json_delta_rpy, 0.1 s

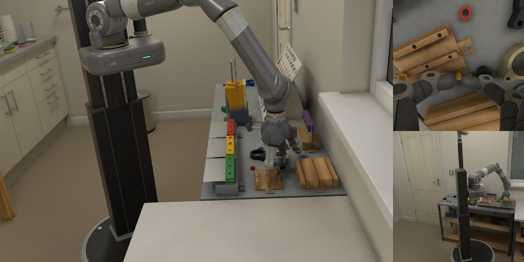R 611 340 796, -1 2 -100, -55 84 2, 6, tips 0 -15 158, 30 120 161, 0 14 160, -30 120 161. Base. Camera 1583 -362 1457, -84 37 -39, 44 89 -10

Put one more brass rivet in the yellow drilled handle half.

{"arm": {"position": {"x": 0.3, "y": 0.1, "z": 1.9}, "grip": 0.00, "index": {"index_x": 0.0, "index_y": -2.4, "index_z": 2.0}, "ring": {"ring_x": 0.0, "ring_y": -2.7, "ring_z": 1.7}}}
